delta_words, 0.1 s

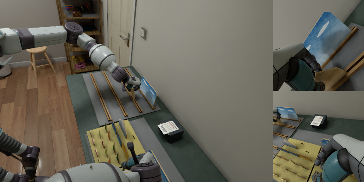R 30 652 344, -56 76 33, 77 34 53, 19, tips 21 38 153, 30 78 154, 6 78 154. L 43 788 1014, -8 92 39, -92 9 -39, 20, tips 22 -38 153, 30 -78 155, 6 -78 155. Base. Camera 881, 6 62 78, 100 -9 0

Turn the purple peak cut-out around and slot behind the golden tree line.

R right 0 close 1t500500501i500500500m500500501 L right 0 close 9t500496500i500505500m500505500 B500500500
